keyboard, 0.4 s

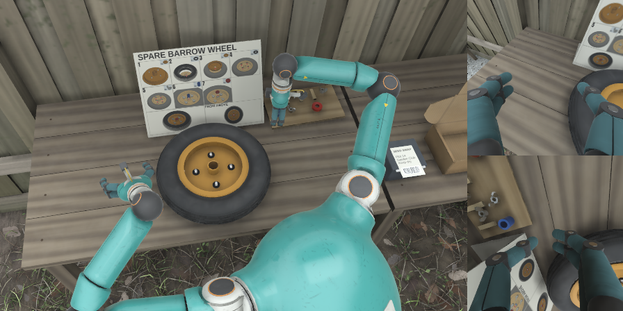R 155 1124 888, -1 100 0, -3 -1 -100, 22, tips 0 -20 146, 12 19 147, -12 19 147. L -291 1046 613, -43 58 69, 86 1 52, 105, tips 0 62 145, 12 -60 147, -12 -60 147. Base. Camera 1246, 1 84 55, 100 -1 0

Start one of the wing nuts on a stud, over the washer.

R> d74 f17 w80 e6
